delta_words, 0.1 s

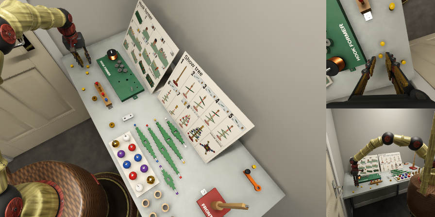R -438 826 725, 1 100 0, -96 1 -28, 32. Base. Camera 877, 1 89 46, 100 -1 0

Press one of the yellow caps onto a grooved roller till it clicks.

R right 1 down 15 near 1 tipaway 0 B500500500
